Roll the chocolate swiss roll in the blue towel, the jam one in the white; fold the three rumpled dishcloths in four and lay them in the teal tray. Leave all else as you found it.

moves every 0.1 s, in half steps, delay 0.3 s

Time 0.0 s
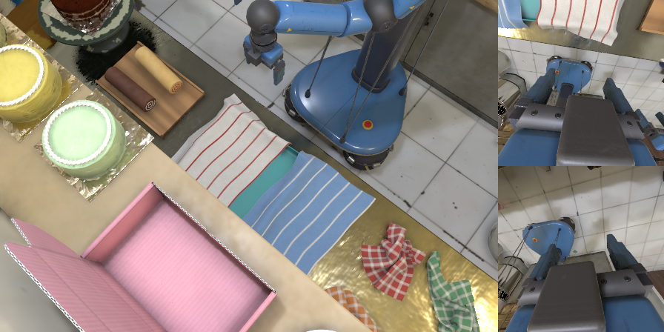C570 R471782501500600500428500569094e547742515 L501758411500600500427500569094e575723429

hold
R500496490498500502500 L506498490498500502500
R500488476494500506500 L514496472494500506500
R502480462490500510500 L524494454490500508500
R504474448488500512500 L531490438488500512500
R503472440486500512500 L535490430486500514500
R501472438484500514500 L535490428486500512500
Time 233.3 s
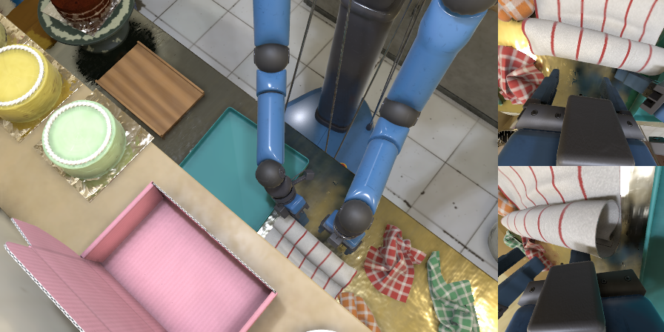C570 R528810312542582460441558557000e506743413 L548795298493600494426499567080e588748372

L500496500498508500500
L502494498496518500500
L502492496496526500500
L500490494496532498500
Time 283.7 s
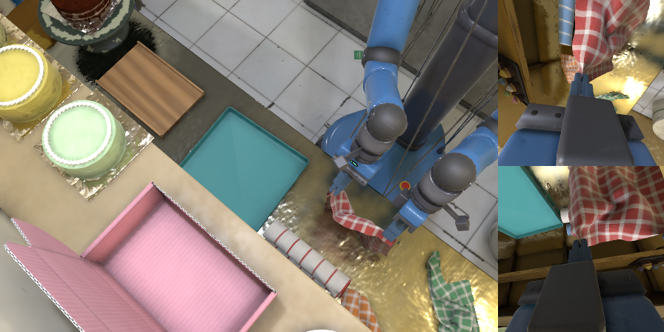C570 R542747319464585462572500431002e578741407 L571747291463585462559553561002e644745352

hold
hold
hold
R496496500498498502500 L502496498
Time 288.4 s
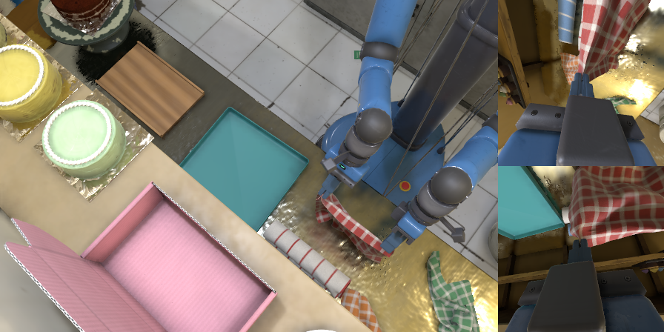C570 R537756320462583459573500431002e578743413 L572757286461583460557556560002e649747355

R522530524504500496500 L522530524502502498500
R522530522 L522530522504502498500
R522530522502500498500 L522530522504500498500
R522530524502500498500 L522528524502500496500
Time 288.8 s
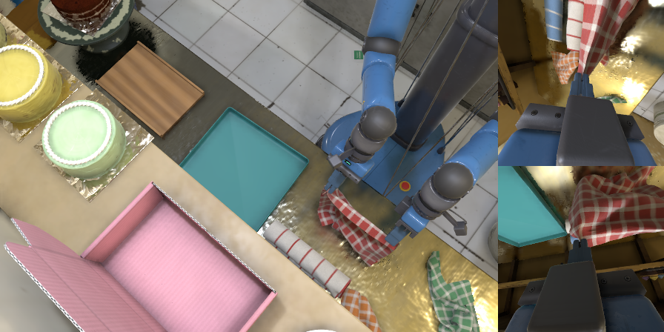C570 R542763325463584461572499431002e580745419 L577764292463584461558554561002e655748361

R522528524502500498500 L522528524502500496500
R522530524504498498500 L522530524
R522530524504498496500 L522530524502500498500
R522530524 L522528522504500498500
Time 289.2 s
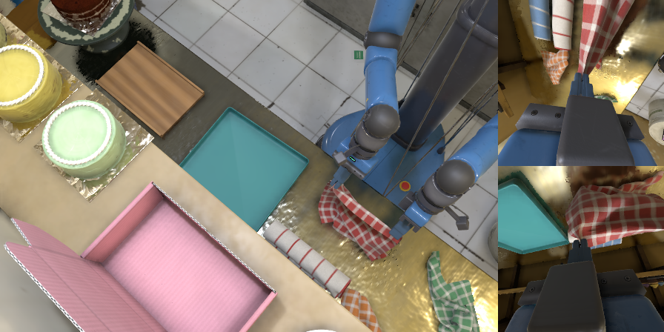C570 R547769330465586463572500431002e582747426 L582771297464586463560551562002e661749365

R522528522502500498500 L522528522504500498500
R520526520504500498500 L520528522502500498500
R518524520 L518524520502500498500
R514518516502500498500 L514518516502500498500
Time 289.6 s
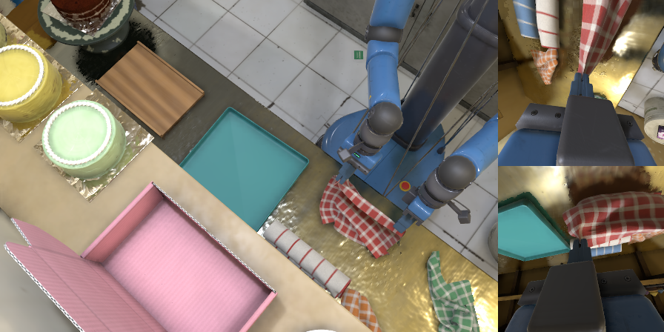C570 R552776335467587464573500431002e584748432 L587777302466587465560549563002e667748370

R510512512 L510512510
R506506506 L506506506500500498500
hold
hold
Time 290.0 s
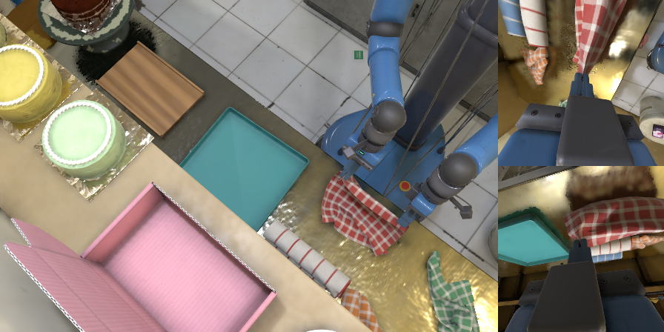C570 R556781339468588466572500431002e585748436 L591782306467588466561547564002e672748374

hold
R504486504502500498500 L502486504502500498500
R508472510 L508470508506500496500
R514460516502500498500 L514456514508500494500
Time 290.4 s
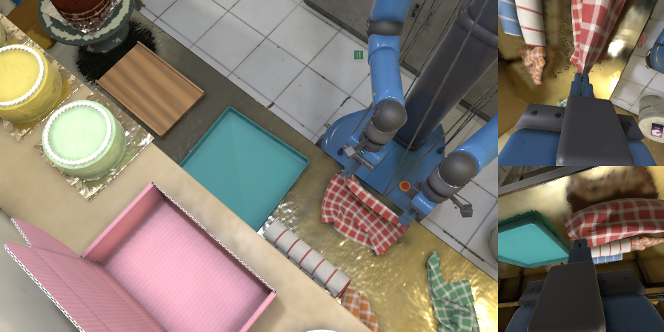C570 R556782340468588466572500431002e585748437 L592783307468588466561547564002e673748374

R518454520504500496500 L518450520508500492500
R522454524504500496500 L520452524510500490500
R524460526504500496500 L522458524510500490500
R526472526504500496500 L524468526510500490500
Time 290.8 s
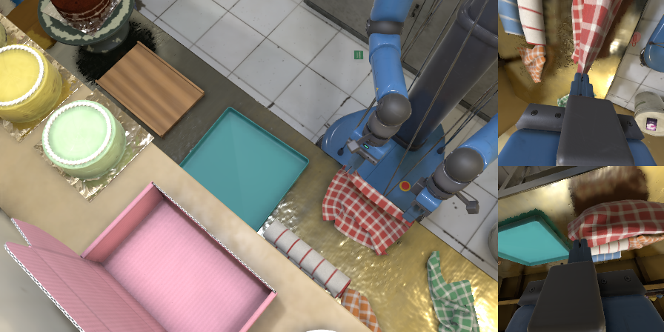C570 R559775343469589467572500431002e585748437 L594776309471591470563542566002e671748373

R526482528504500498500 L528480528510500490500
R530488532504500498500 L530488532508500494500
R534492536504500498500 L534492538504500496500
R538494540504500498500 L540494542504500496500
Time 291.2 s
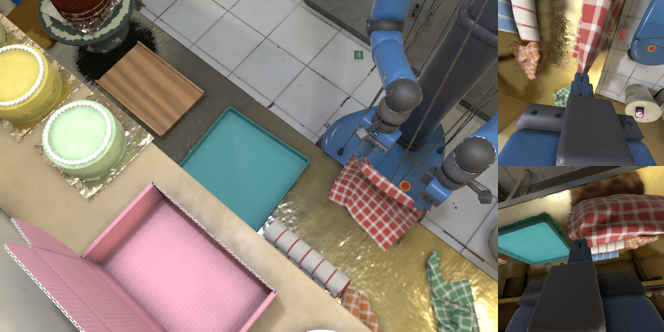C570 R564768348472591470572499431002e585748438 L599768314477594476565533568002e669748372

R540496542502498498500 L540496542504500496500
R536498540502498496500 L536498540504500496500
R530502534504500496500 L532500536504502496500
R524514526506500494500 L526512526506500496500
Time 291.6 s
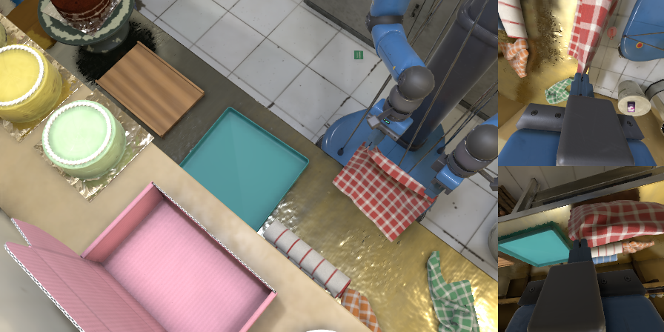C570 R572766356473592472572500431002e586749443 L607766323480596480566528570002e674748375

R520526520508500494500 L520526520506500494500
R514528514508500494500 L514530514506500494500
R508524508 L508524508
R504514504502500498500 L504514504502500498500
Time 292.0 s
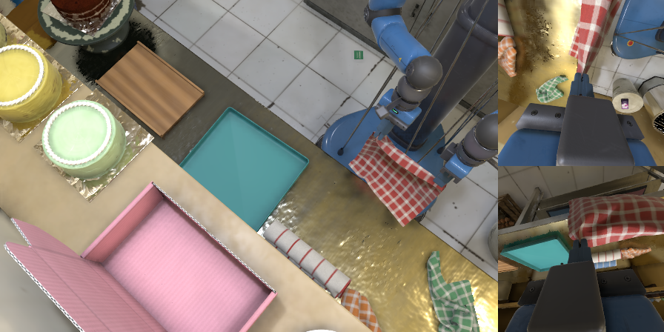C570 R578768363477594475572500431002e585748449 L614768330483597483567524570002e682746380

hold
hold
hold
hold
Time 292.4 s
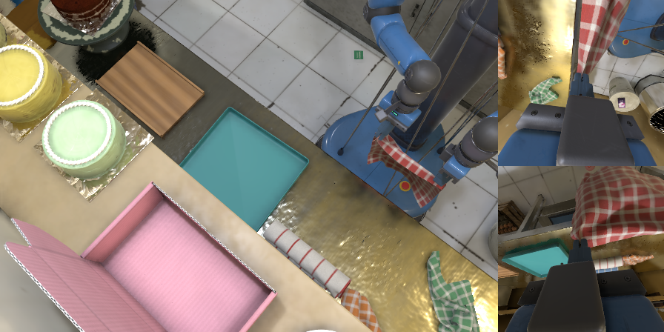C570 R580772365479595478572500431002e585748451 L615772331486598485568520571002e685745382

hold
hold
hold
hold
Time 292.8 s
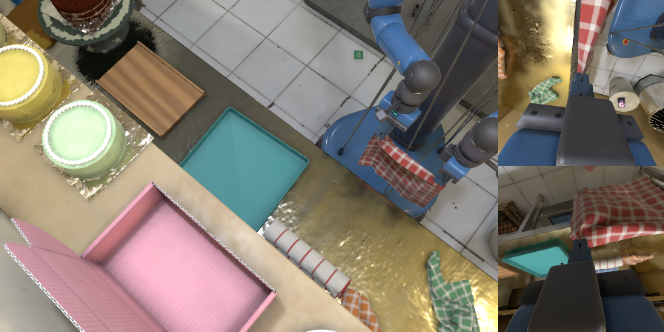C570 R580772365479595478572500431002e585748451 L615772331486598485568520571002e684745382

hold
hold
hold
hold
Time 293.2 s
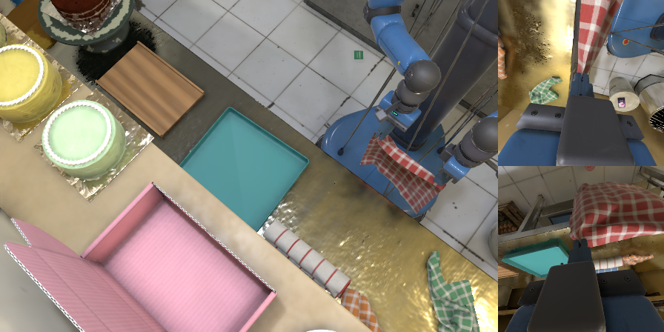C570 R580772365479595478572500431002e585748451 L615772331486598485568520571002e684745382

hold
hold
hold
hold
